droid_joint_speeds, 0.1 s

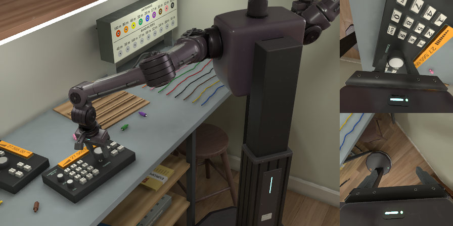R joints 16 136 -6 125 -72 43 123, 325 -393 329, 0 0 -100, 0 -100 0, 110. L joints 78 141 -107 92 -64 24 3, 34 620 86, 21 -17 -96, 63 77 0, 49. Torso joints 805. Base. Camera -1244 736 1038, 81 -25 -53, -31 -95 -3

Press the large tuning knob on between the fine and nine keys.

[0.00, 0.00, 0.00, 0.00, 0.00, 0.00, 0.00, 0.00, 0.03, -0.02, -0.06, -0.02, 0.04, -0.02, 0.00, 0.65, 0.000, 0.000, 0.000, 0.00]
